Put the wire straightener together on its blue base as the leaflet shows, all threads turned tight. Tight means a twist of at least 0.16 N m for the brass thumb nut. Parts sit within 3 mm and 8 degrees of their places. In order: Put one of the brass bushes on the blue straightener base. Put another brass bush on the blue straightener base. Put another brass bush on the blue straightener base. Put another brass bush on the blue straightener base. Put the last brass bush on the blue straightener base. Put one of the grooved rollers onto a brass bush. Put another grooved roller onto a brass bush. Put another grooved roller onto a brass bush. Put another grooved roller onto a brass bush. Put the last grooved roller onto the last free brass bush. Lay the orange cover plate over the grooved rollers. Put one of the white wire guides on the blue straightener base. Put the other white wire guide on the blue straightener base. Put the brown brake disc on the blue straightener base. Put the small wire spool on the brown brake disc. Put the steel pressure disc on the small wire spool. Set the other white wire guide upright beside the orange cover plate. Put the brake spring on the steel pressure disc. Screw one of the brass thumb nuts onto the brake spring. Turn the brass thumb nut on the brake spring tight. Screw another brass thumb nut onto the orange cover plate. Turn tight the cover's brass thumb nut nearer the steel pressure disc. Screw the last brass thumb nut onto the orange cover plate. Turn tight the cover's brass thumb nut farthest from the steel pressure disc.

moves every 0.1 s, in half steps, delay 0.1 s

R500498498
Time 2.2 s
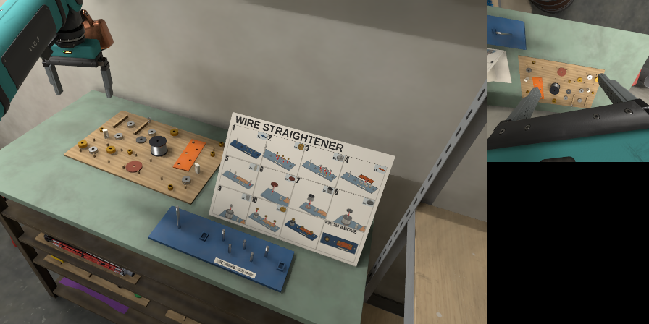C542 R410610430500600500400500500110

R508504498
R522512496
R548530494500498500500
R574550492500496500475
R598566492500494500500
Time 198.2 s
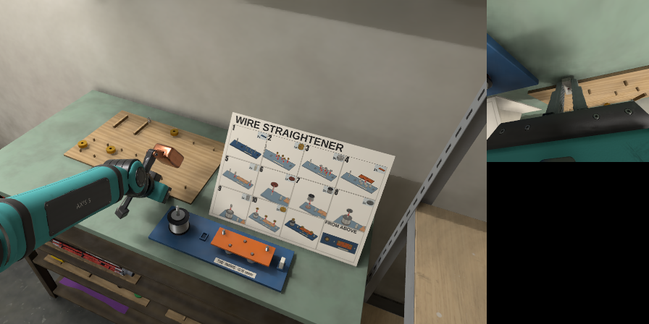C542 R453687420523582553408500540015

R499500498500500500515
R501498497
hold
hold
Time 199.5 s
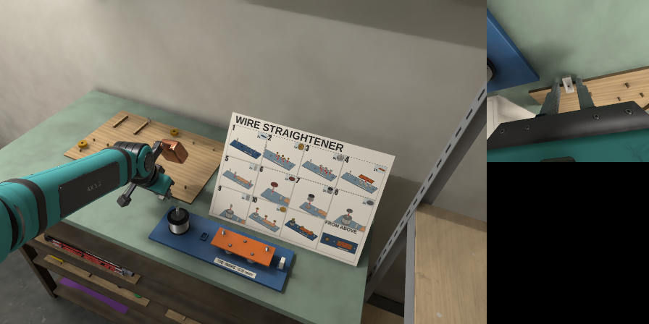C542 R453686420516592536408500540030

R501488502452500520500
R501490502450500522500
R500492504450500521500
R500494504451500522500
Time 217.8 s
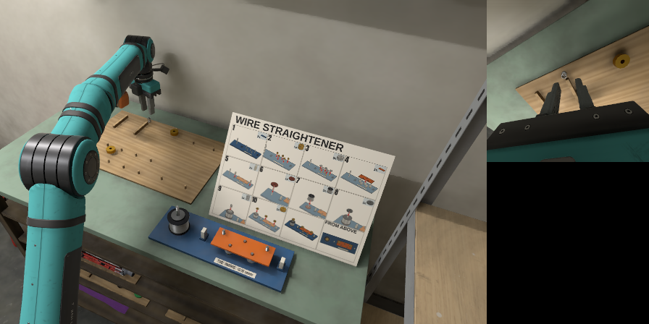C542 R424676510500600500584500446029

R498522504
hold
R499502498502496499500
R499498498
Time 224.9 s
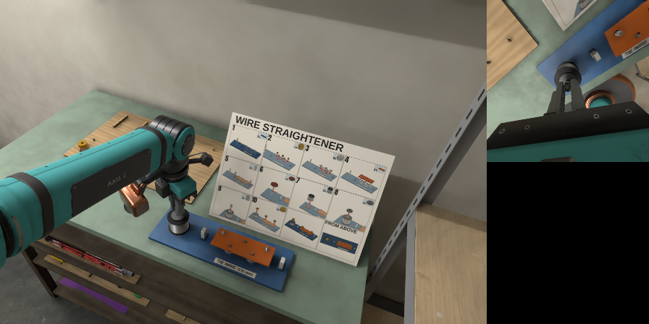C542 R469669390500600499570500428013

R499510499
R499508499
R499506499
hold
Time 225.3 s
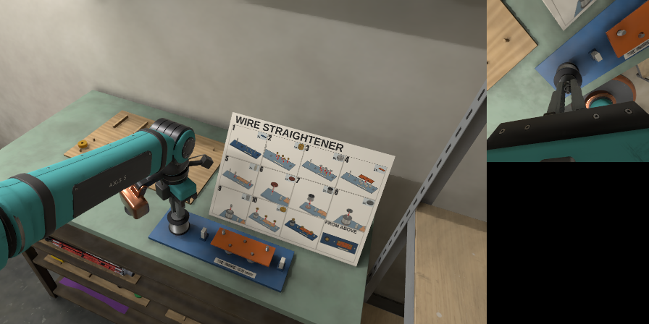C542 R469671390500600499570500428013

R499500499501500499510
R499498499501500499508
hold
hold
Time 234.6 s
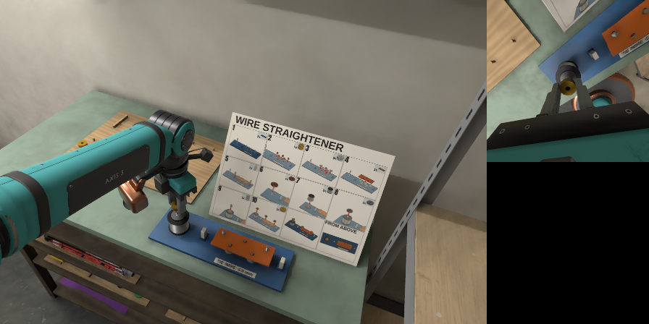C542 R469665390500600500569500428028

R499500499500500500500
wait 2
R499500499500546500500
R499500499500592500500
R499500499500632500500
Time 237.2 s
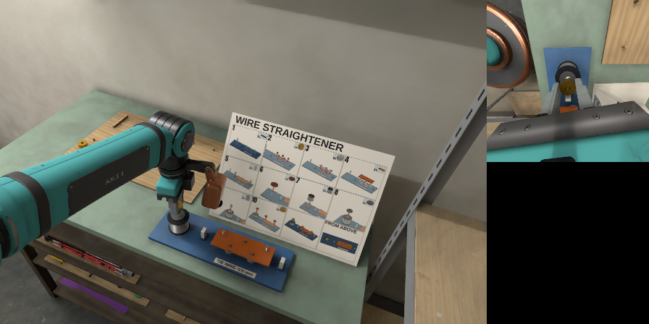C542 R468666390500600500528500596028

R502498499500660500500
R502498499500658500500
R501498499500658500500
R501498498500656500500
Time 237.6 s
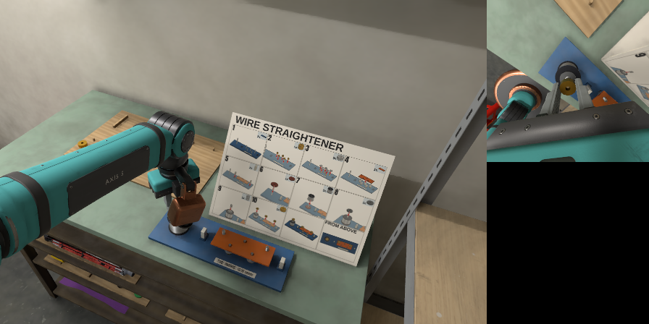C542 R469666390500600500590500544028

R501498498500626500500
R500498498500582500510
R500498498500540500509
hold
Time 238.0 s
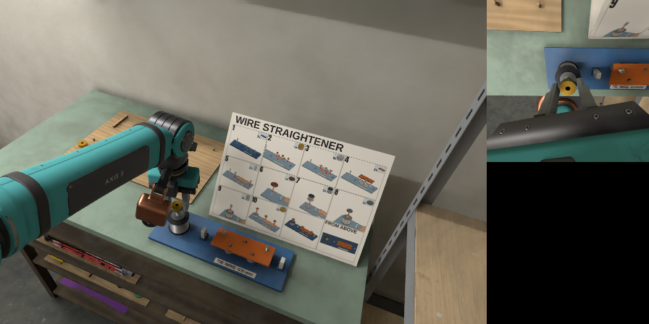C542 R469666390500600500599500483039

hold
hold
hold
R498498498500456500500
R498498498500410500500
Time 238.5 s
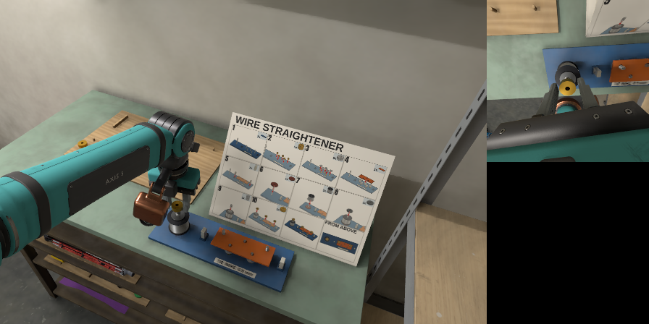C542 R469666390500600500598500479037

R498498498500372500500
R500496498500356500500
R500496498500352500500
R499496497500350500500
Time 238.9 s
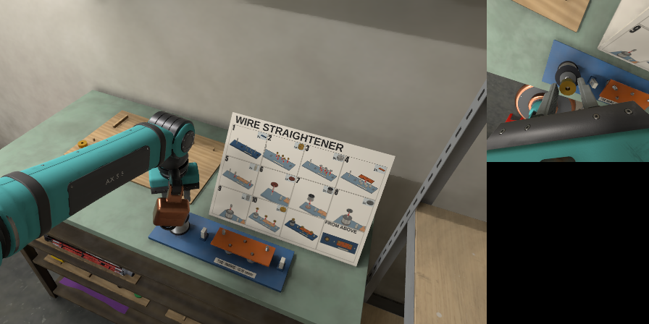C542 R469666390500600500595500532037

R498498499500348500500
R498498499501348498500
R499498498502348499500
R499498498502348499500
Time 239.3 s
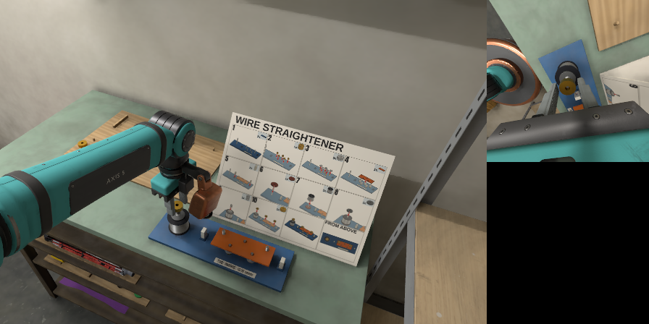C542 R469666391499600500543500590037

R500498498500348500500
R500498498500348500500
R498498498500348500500
R499496497502348501500
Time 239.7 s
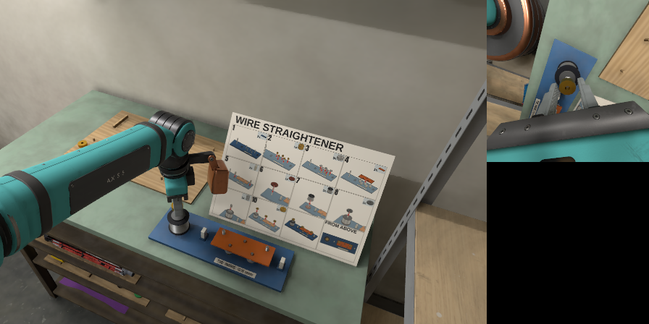C542 R469666391500600500465500594037

R499496497502348501500
R499498499503348500500
R499498498502348499500
R499498498502348499500
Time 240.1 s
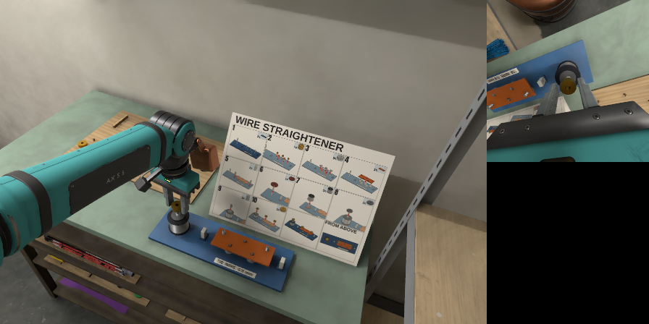C542 R469666390500600500408500540037

R500498498500348500500
R500498498500348500500
R498498498500350500500
R498498499500350500500
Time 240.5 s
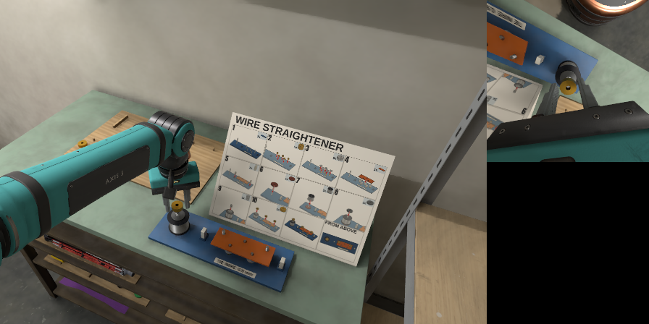C542 R469666390500600500408500461037

R498498499500348500500
R499498499500348500500
R499498498500348500500
R499498498500348500500
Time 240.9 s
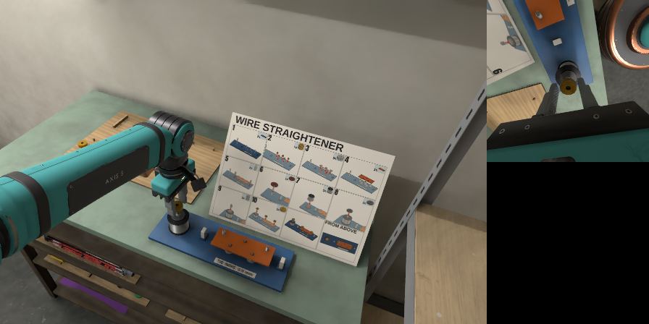C542 R469666391500600500464500407037

R500498498498376500500
R500498498498420500483
hold
R499498497500486500500
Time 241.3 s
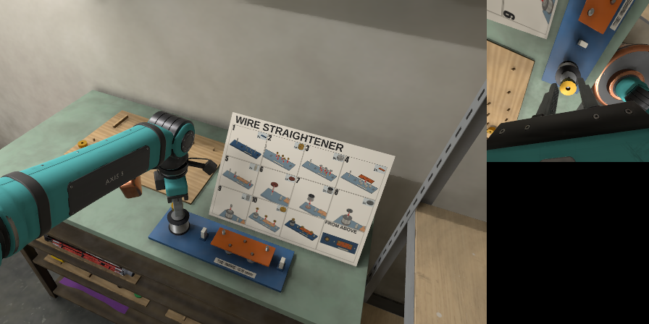C542 R469666390500600500531500405036

hold
hold
hold
R498498499500508500500
R498498499500544500500
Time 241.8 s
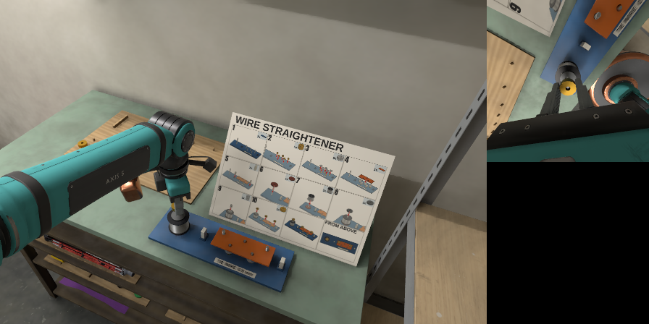C542 R469666390500600500537500407029

R498498499500588500500
R498498499500624500500
R498498500500642500500
R498498500500648500500
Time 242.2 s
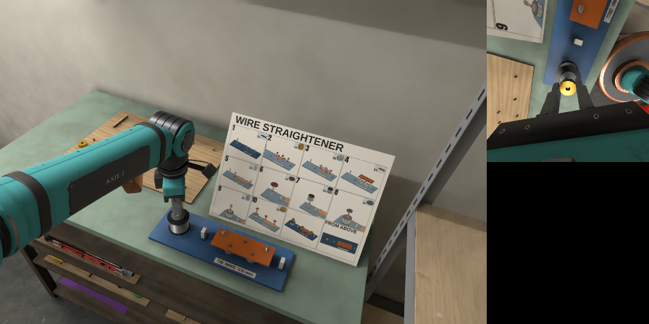C542 R469666390500600500504500400029

R498498500500650500500
R498498501502652499500
R500498500502652499500
R500498500501652499500
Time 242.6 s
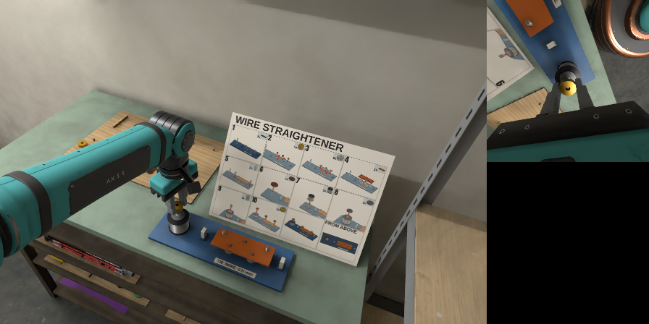C542 R469666390500600499432499427029

R500498500501652498500
R500498500501652498500
R500498500500652498500
R500498500500652498500
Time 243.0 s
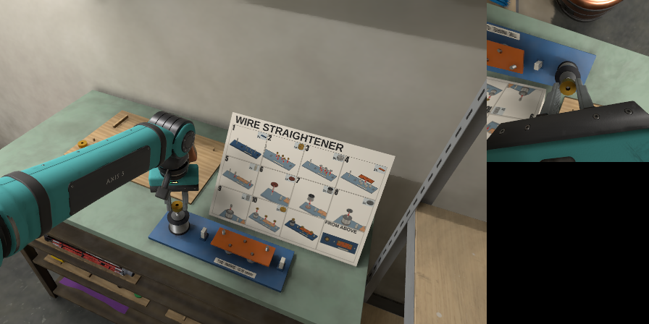C542 R469666390500600500400500498029

R500498500500654498500
R500498500499654498500
R500498500499654498500
R500498500499652499500
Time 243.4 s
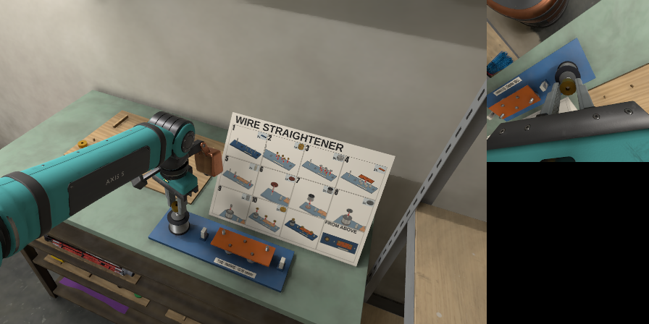C542 R468666390499600500429500571029

R500498500498652499500
R500498500498652499500
R500498500500652500500
R500498500500652500500
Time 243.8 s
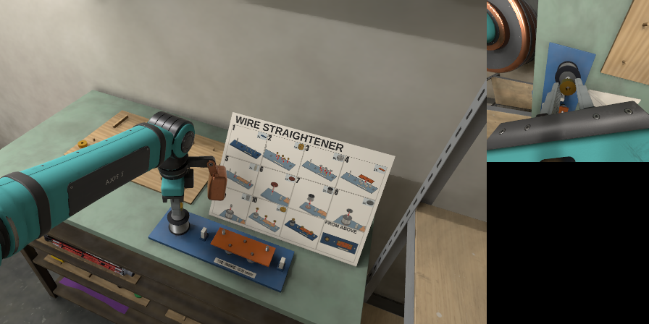C542 R468666390500600500502500600029

R502498500498652500500
R502498499498652501500
R502498499500652500500
R501498499500652500500
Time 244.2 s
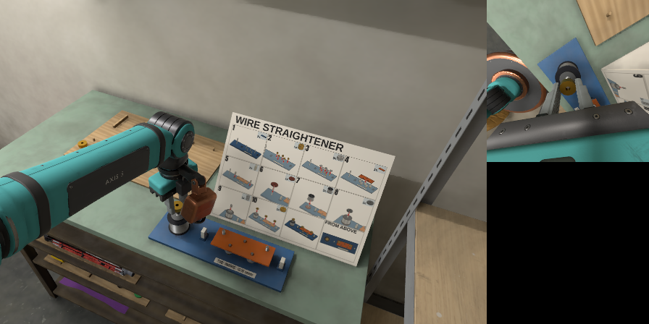C542 R468666390500600500573500568029

R501498498500652500500
R501498498499626502500
R500498498500582502510
R500498498500540500509
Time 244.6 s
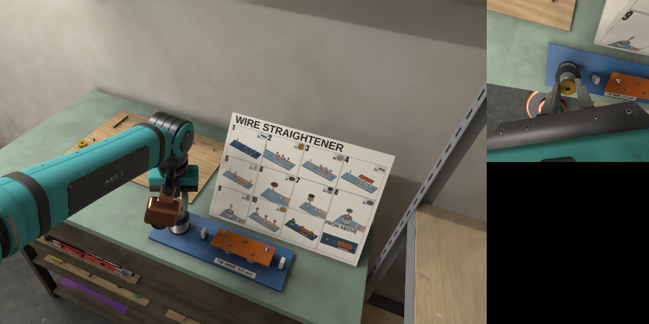C542 R469666390500600500600500497029

hold
R498498498500504500500
hold
hold
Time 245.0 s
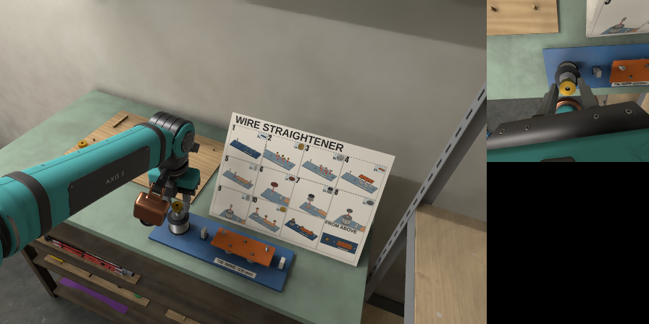C542 R469666390500600500598500479038

hold
hold
R500496498500456500500
R500496498500412500500
R500496498500374500500
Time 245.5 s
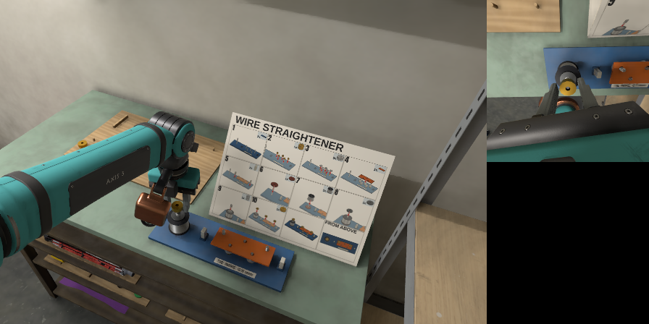C542 R469666390500600500599500488038

R500498498500356500500
R498498498500350500500
R499498497500348500500
R498498499501348498500
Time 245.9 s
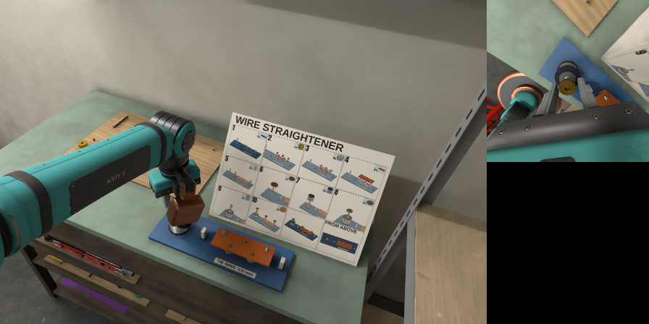C542 R469666390500600500581501558038

R499498499501348499500
R499498498502348499500
R499498498500348500500
R500498498500348500500
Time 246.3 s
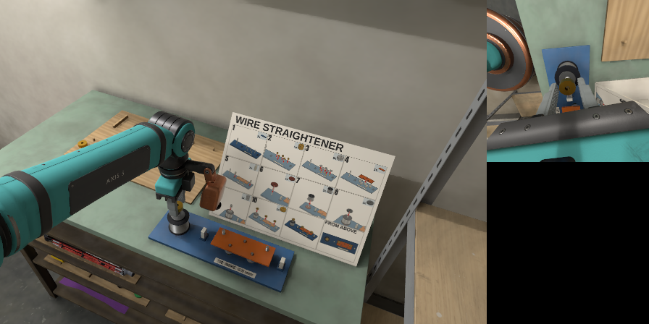C542 R469666391500600500514500599038

R498498498500348500500
R498498498502348500500
R499496497502350501500
R499496497502350501500
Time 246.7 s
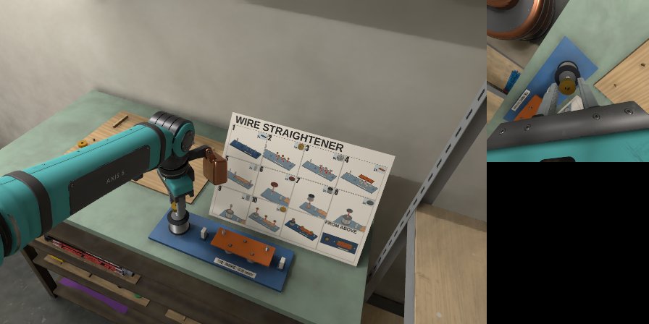C542 R469666391500600500438500579038

R499498499500348500500
R499498498500348500500
R499498498500348500500
R500498498500348500500
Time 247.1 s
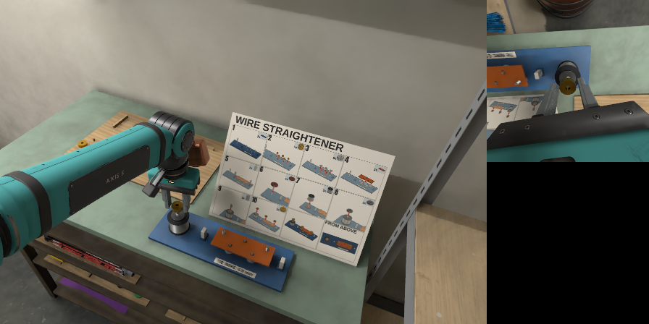C542 R469666391500600500401500511038

R500498498500348500500
R498498498500348500500
R499498497500348500500
R498498499499348502500
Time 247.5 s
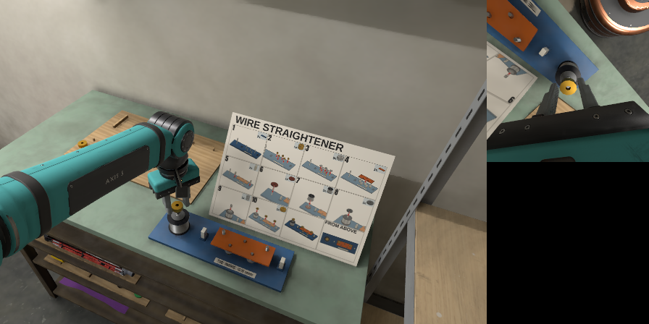C542 R469666390501600500423500436038

R499498499499348501500
R499498498498348501500
R499498498500350500500
R500496498500378500500
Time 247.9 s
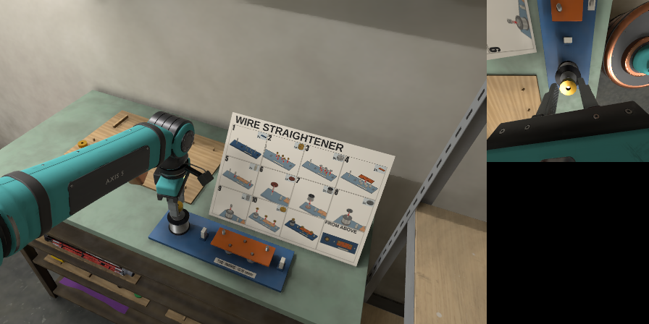C542 R469666390500600500493500400038

R500498498500420500483
hold
hold
hold
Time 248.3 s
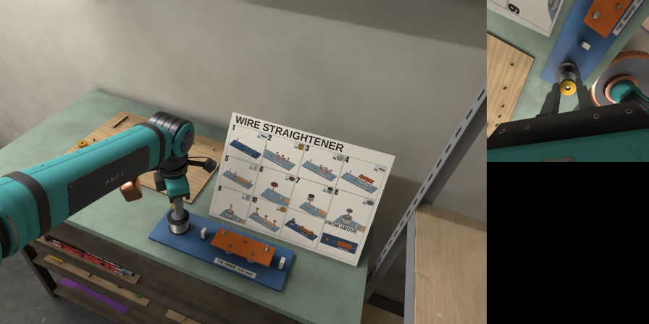C542 R469666390500600500536500407029

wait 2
R498498499500506500500
R498498499500544500500
R498498499500588500500
R498498499500624500500
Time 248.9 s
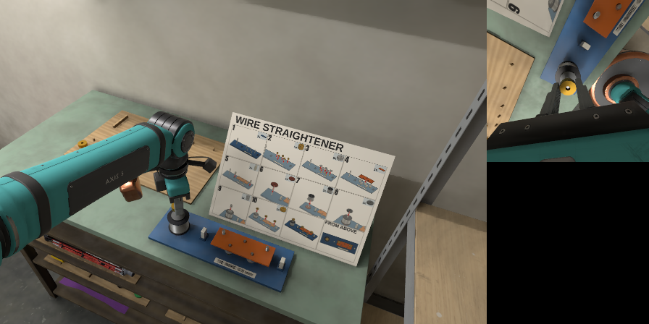C542 R469666390500600500533500406029

R498498500500642500500
R498498500500648500500
R500498500500652500500
R500498500500652500500
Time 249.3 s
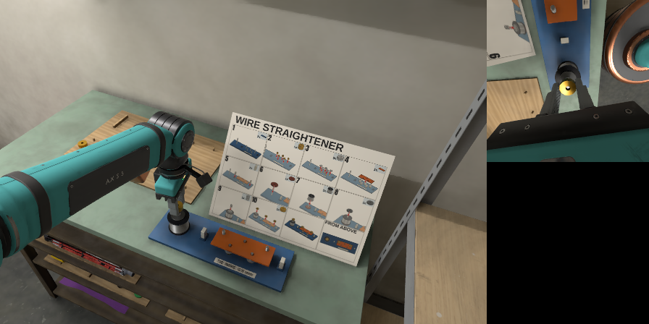C542 R469666390500600500466500406029

R500498500502654499500
R500498500501652499500
R500498500501652498500
R500498500503652499500
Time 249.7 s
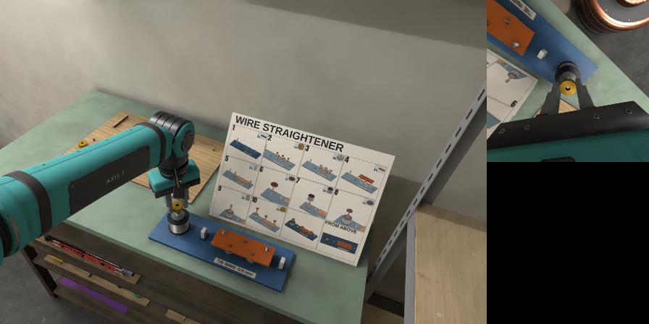C542 R469666390500600499409500459029

R500498500502654498500
R500498500502654498500
R500498500500654500500
R500498500500652500500
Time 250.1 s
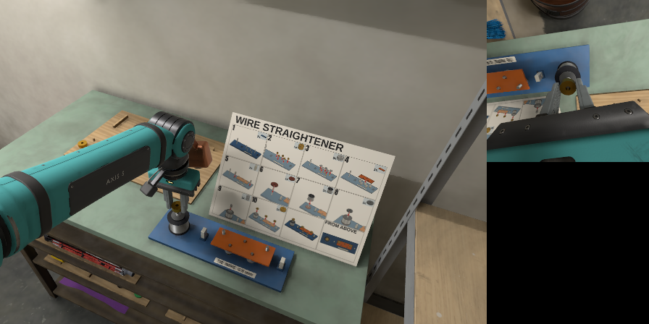C542 R469666390500600500407500537029

R500498500499652498500
R500498500500652497500
R500498500499652497500
R500498500500652500500
